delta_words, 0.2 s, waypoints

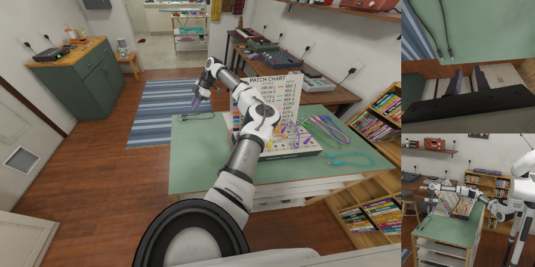R -38 449 600, -45 88 -18, 33 -2 -94, 30. Base. Camera 1358, 0 75 66, 100 0 0

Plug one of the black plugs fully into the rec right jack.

R left 18 down 49 away 28 tipnear 1 cw 8 tipleft 7 B500500500
